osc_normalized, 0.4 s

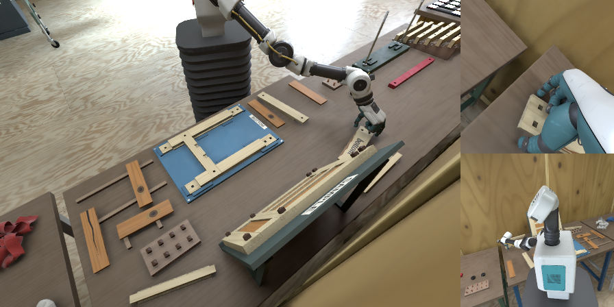R 553 -611 836, 0 0 -100, 67 -74 0, 48, tips 15 4 124, 15 89 126, 6 43 74, -10 40 66, -22 40 60. Base. Camera -57 -1206 1560, 3 62 -79, 99 -12 -6

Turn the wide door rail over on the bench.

[-0.002, 0.002, -0.014, 0.000, 0.000, 0.000, 0.00, 0.000, 0.000, 0.000, 0.000, 0.000, 0.000, 0.000, 0.000, 0.000, 0.000, 0.000, 0.000, 0.000, 0.000, 0.000, 0.000, 0.000, 0.000]
